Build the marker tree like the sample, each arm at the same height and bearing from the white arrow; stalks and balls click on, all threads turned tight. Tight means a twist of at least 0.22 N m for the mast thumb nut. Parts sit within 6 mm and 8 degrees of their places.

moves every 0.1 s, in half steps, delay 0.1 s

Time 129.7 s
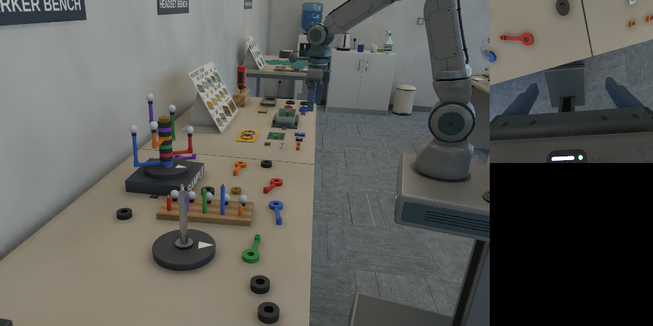C522 R558578583500600501534499594110e622479538

hold
R500494500
R500482500e500482500
R500466500e498464501
R500454500e500456500
R500448500e504456499
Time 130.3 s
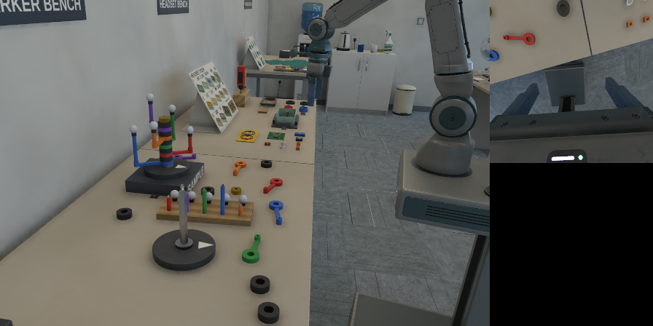C522 R558571583500600501535499594110e622473538

R500450500e504458499
R501458502e500460500
R500462500e498460501
R500466500e498460501
R500476500e495464504
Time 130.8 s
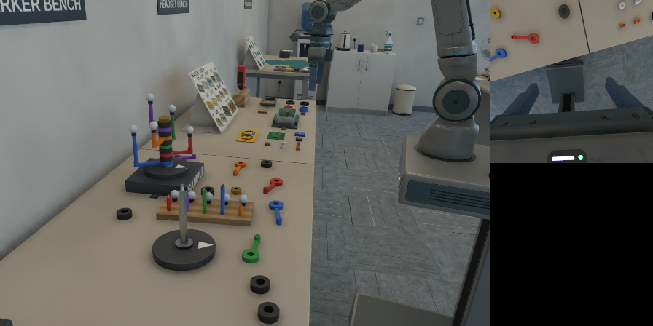C522 R558560583500600501535499594110e623463537

R500490500
hold
hold
hold
hold
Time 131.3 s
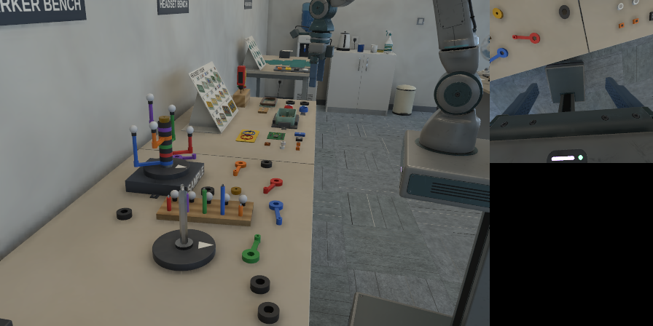C522 R558558583500600501535499594110e622459538

B500500502
B502500510
B506500524
B509500540
R498500499 B511501553
B514501562
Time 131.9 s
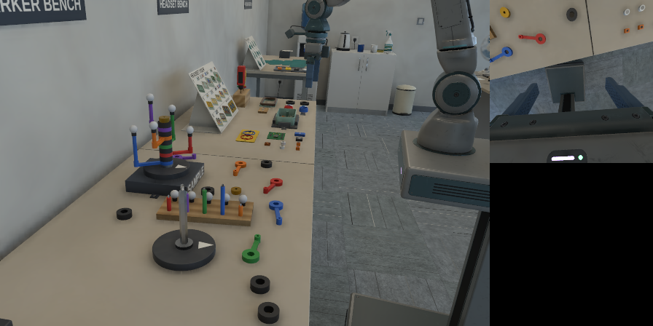C522 R550558575500600501527499596110e617459535

R499500498 B516501568
R498500499 B516501571
R499500498 B516501573
B516501571
B515501565
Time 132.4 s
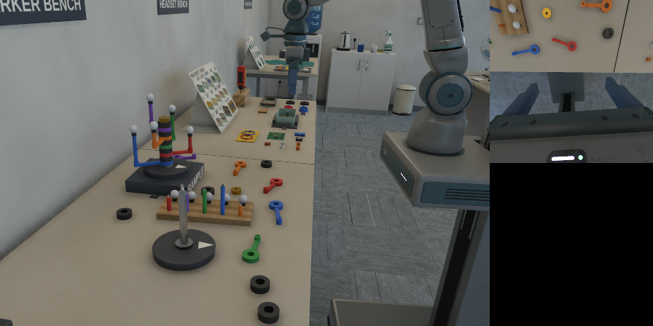C522 R531558546499600501501499600110e606459525

B512501556
B510501544
B507501530
R499500502 B504500515
R499500504 B502500501
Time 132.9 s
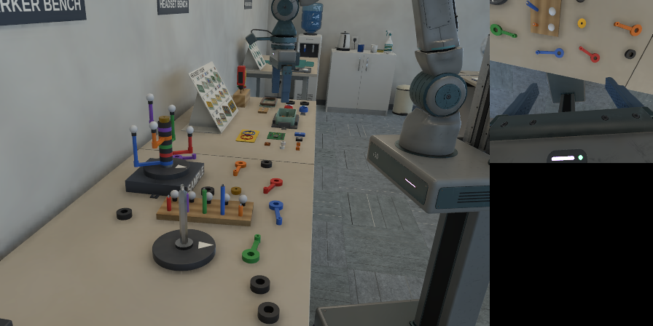C522 R523558525499600501483499599110e601459518

B503500489
B506500478
R499500502 B509500466
B512500456
R501500502 B515500447
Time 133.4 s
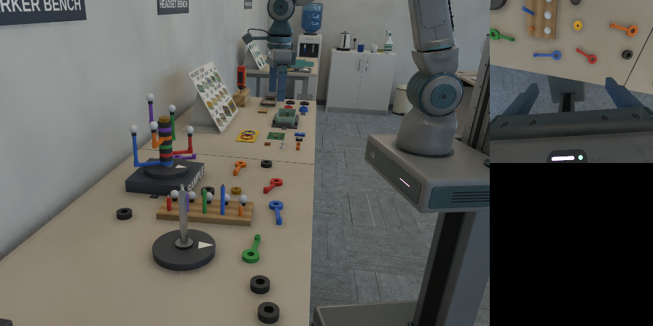C522 R521558534499600501490499600110e597459521

B518499440
B520499432
B522499426
R501500502 B523499422
R501500502 B524498419
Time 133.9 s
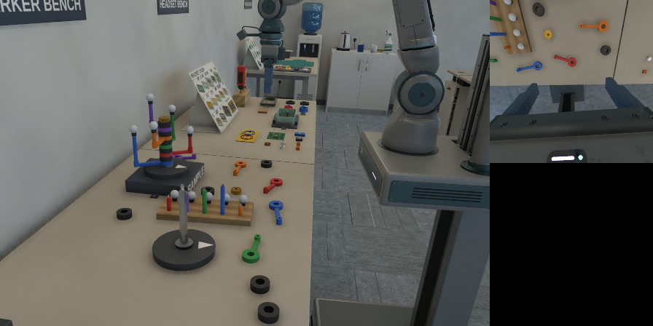C522 R517558562500600501514499599110e588459532

B524498418
B523498419
B522498423
B521498426
B520498433
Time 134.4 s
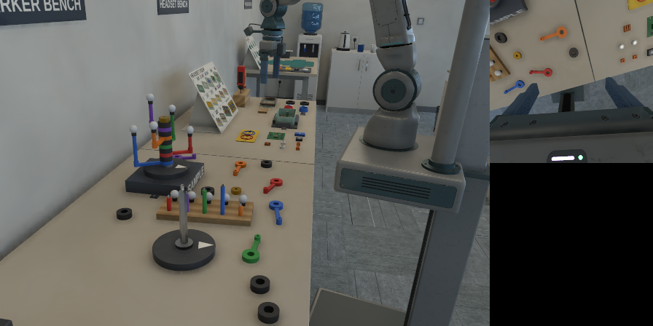C522 R522558597500600501543499590110e581459548

B518499440
B516499449
B513499457
R499500498 B510499467
B507499479
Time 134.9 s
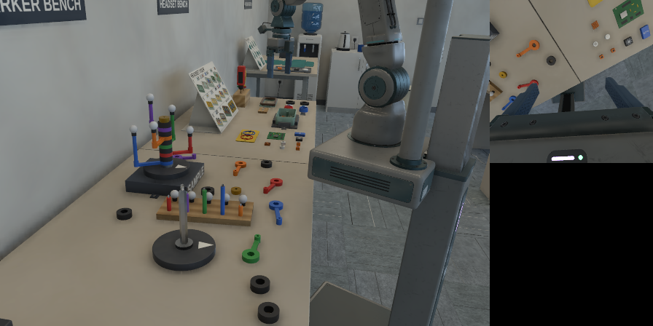C522 R532558620500600501560499580110e579459558

R499498498 B503500490
R499498498
hold
hold
hold
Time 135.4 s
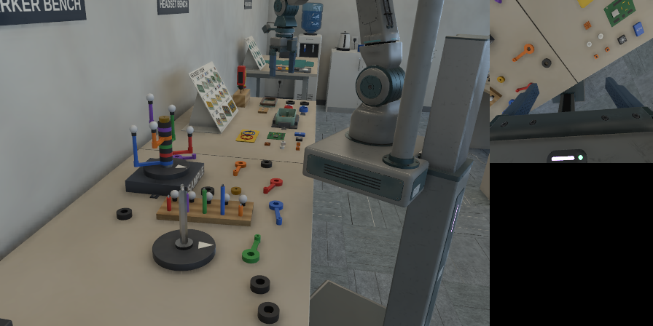C522 R533558622500600501562499578110e579459559

R499492496
R500486487498502499497
R499494469497502497500
R495510449494504495494
R494534425493508492500
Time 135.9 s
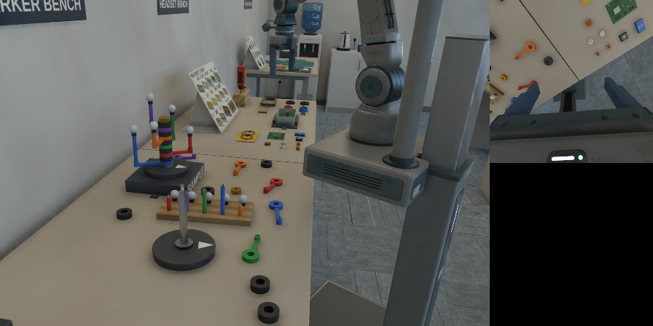C522 R533557618501600499564500577102e581458556

R493554408491508490495
R495566399491508490500
R494570397491510490495
R494570397490510488500
R494570397488510489495
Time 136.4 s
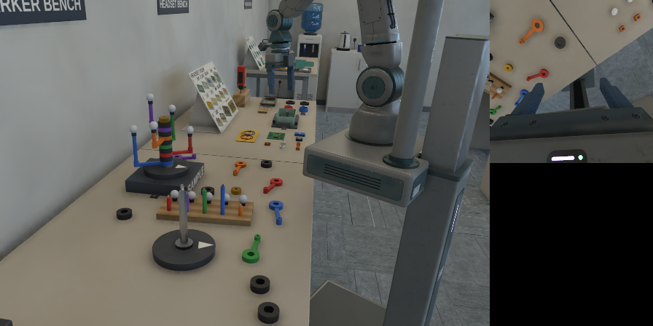C522 R531573592510599491570500572092e576459554

R493570400489510491500
R493570400489508491494
R493570398489508491500
R493570398489510491495
R495570399489510491500
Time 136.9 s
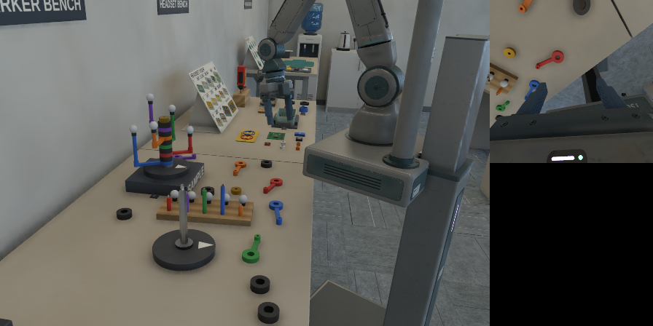C522 R529593563518596480576499565076e561464556

R495568399489510493495
R493568400489510493500
R493570400488510493495
R493570400488510493500
R494568402488508493496
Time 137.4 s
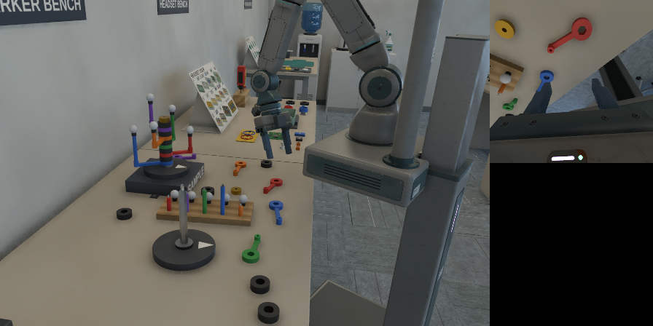C522 R527613535524592468581500558066e539477558

R493564408489508493500
R493556421490508495500
R496540443493506496500
R496524466496504499500
R497510484
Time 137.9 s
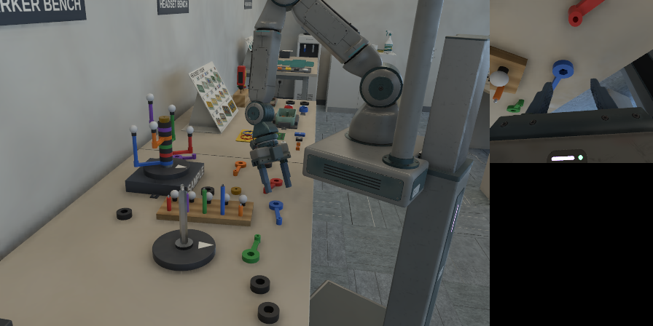C522 R526627514527587458585499553062e525492557

R498502494498500501500
R500500500
hold
hold
hold
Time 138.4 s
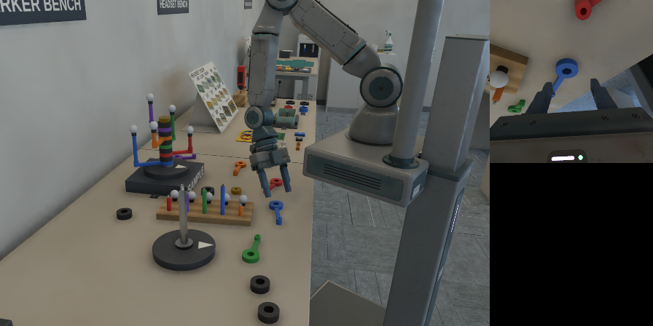C522 R526628513526587457585500552062e524493558

R499506496
R496516495
R494528493
R494536495
R499534496
R500524500
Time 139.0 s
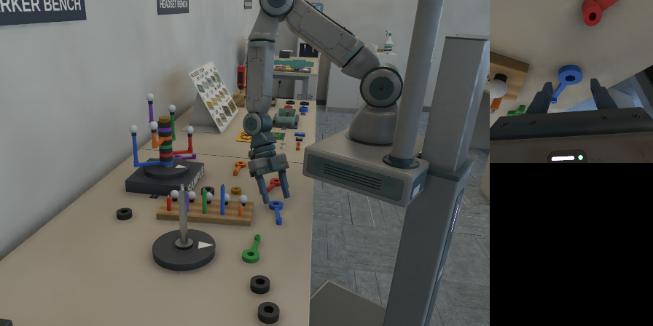C522 R525635512526587457585500552062e519500558

R500512500
hold
hold
R500500500500500500460
R501500502500500500460
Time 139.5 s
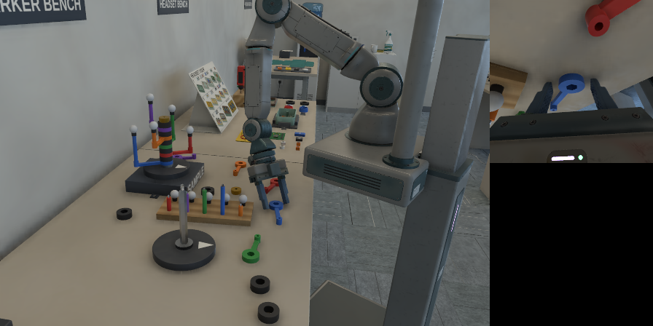C522 R525637511526587457585500552059e518502559

R501500502500500500460
R500498500500500500490
R502498499500500500490
R502500499500500500490
R500500500
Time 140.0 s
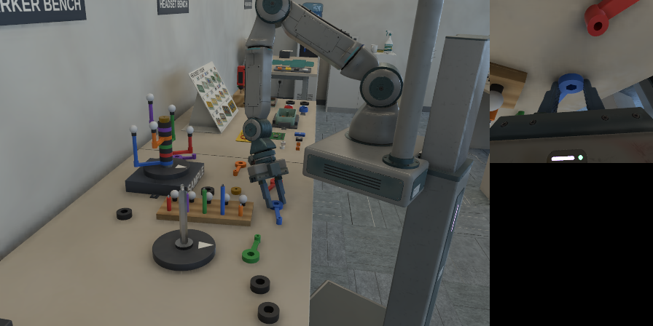C522 R525637511526587457585500552037e518502559

hold
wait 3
R500490500
R498478499500502500500
R488460489500508500500
R475442478500514500500
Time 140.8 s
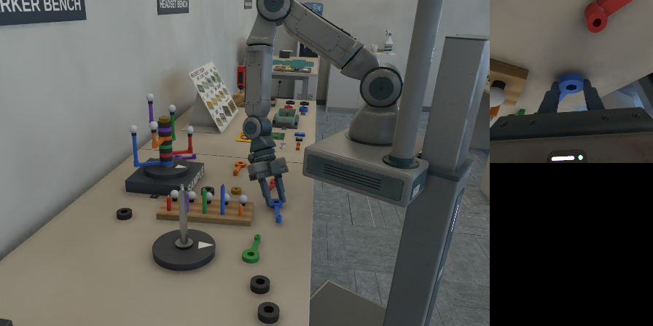C522 R524634511526587457586500551037e521497558

R458424464500522500500
R441416451500532500500
R430414441500538500500
R425416437498540501500
R422420434499544502500
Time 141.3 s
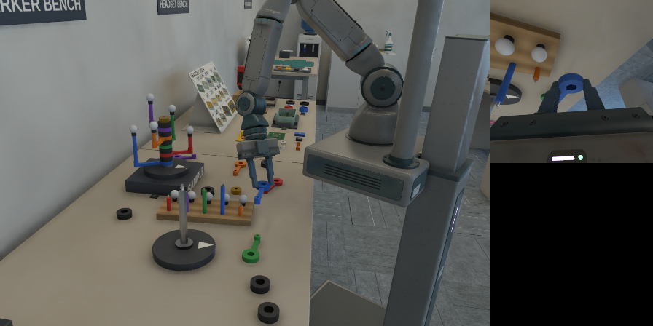C522 R510612499514587452597499526037e533480547

R419424432501546502500
R416428429500546500500
R414434428500546500500
R411442426501548502500
R413450424501548502500
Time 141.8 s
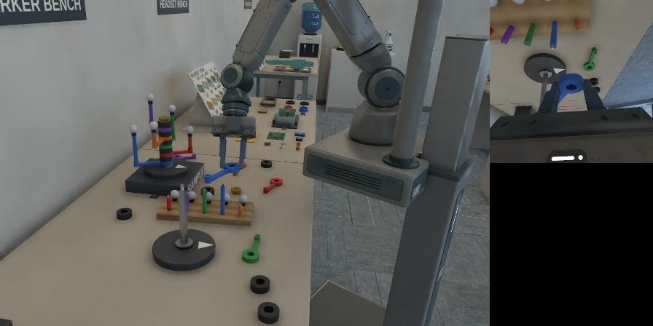C522 R487592479492587451599500483037e542473531

R418466422499542502500
R427484422499532502500
R443504427500520500500
R458516435
R474516454
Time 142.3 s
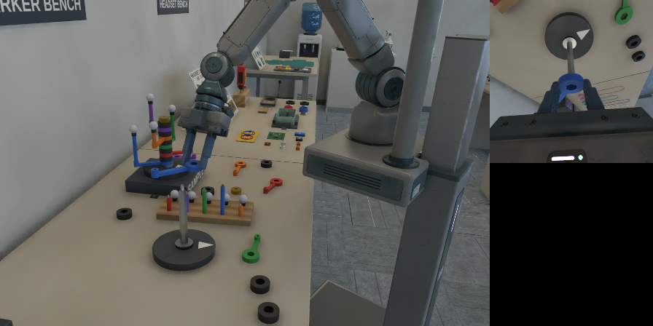C522 R468587458478587455590499455037e540479513

R484512474
R494504487
hold
R501500502
hold
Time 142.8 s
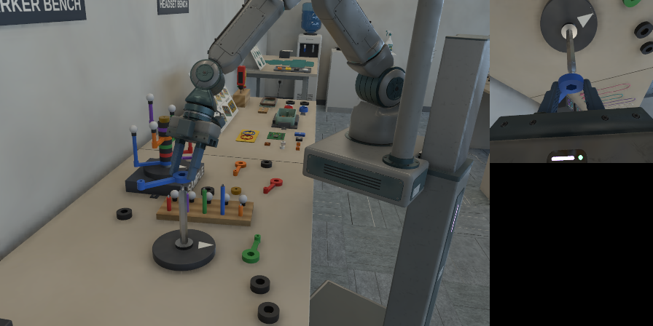C522 R465589453478587455589500455037e538481510

R501500502500502500500
hold
R501500498
R499504496
R498512494500498500500
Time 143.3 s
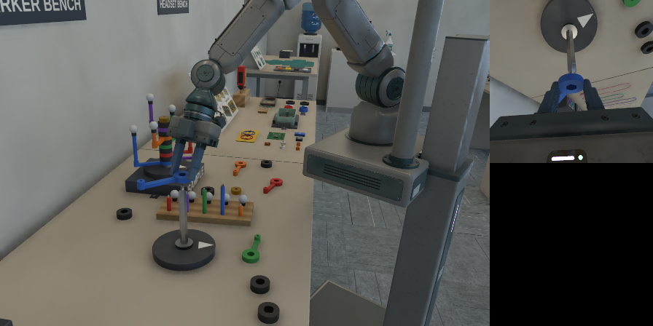C522 R465589453478587456589500455037e538482510

R500520494
R500526494
R499530496
R500538500
R501548502
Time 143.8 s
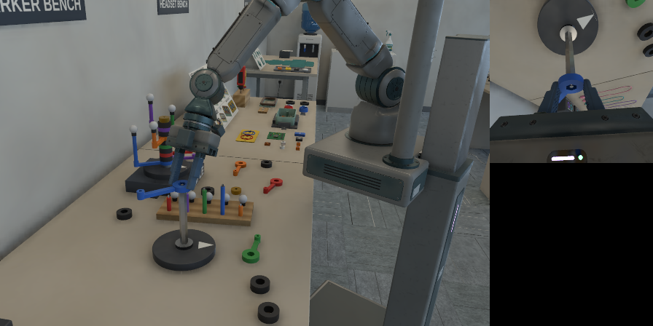C522 R465596451478587455589500455037e534486509

R501564502
R501580502
R501588502
R501590502
R502580501
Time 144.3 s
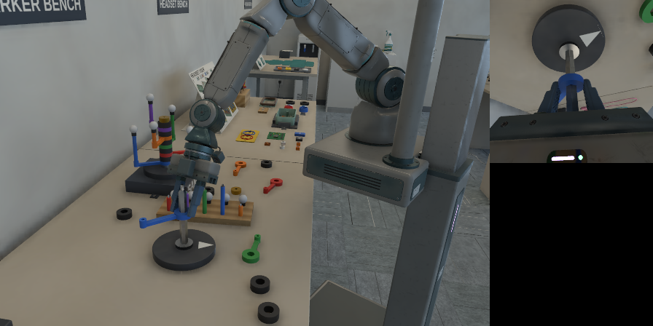C522 R465616451478587455589499455037e521500512

R502566501
R502544501
R501524502
R501510502
hold
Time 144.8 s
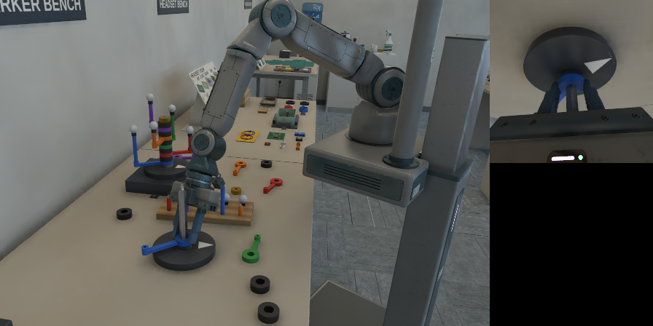C522 R465629451478586455589500455037e516508514

R502502501
hold
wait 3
R502502501502498499519
hold
hold
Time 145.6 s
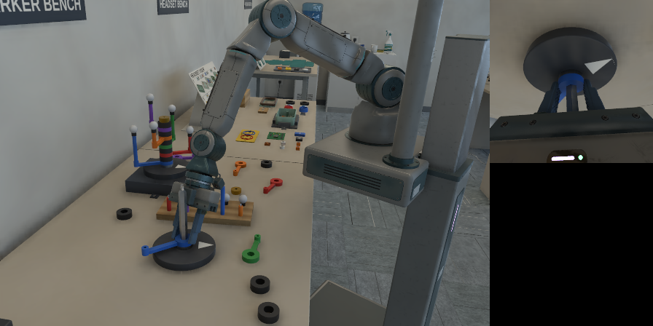C522 R465630451478587455590500456055e516508513

hold
hold
hold
R506492515
R517486530
R536478544500492500500
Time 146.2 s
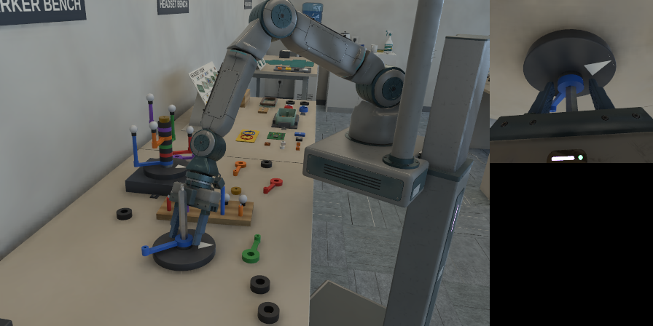C522 R466629453478587455590500456056e516506517

R557476544500482500500
R579482518500466500500
R594492487500448500503
R600502449499436498500
R597506425499428498500
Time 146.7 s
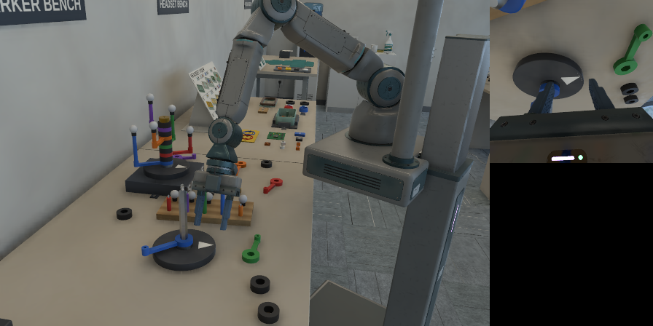C522 R485625457492587451599501485059e517501525

R589508407499426498500
R580508399499430498500
R566510401500438500500e512532413
R554508407500446500500
R536504431500460500500
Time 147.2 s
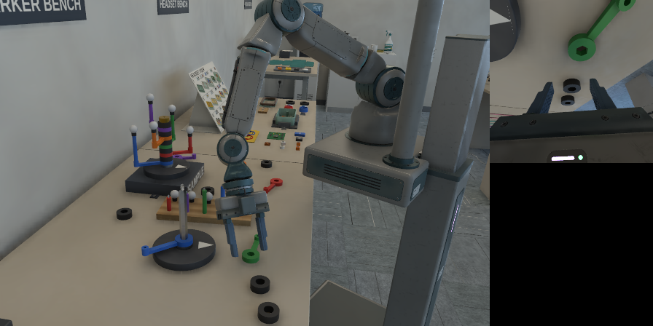C522 R507627431524587456588500548059e521508501

R520502454500476500500
R508500479498490499500
hold
R500500500500500500500
hold
